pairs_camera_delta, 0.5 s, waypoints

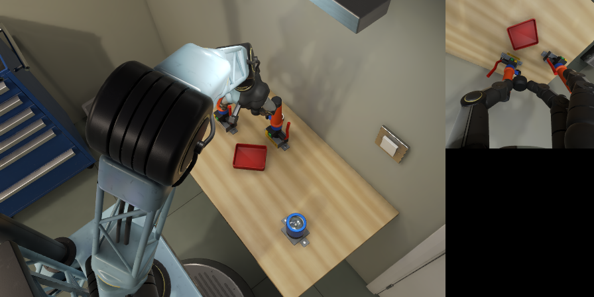R 97 -121 1112, 25 27 93, -86 -37 34, 25, tips 0 -25 175, 30 94 177, 0 24 177, -30 95 176. Camera 2019, -13 -48 -87

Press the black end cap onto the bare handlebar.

position x=-105 y=-94 z=+20 rotation rx=+4.4 ry=+11.6 rz=+20.5 grip=-15 thumb thumb_x=+0 thumb_y=+26 thumb_z=-11 index index_x=+0 index_y=+0 index_z=+0 middle middle_x=+0 middle_y=-38 middle_z=-18 ring ring_x=+0 ring_y=+0 ring_z=+0
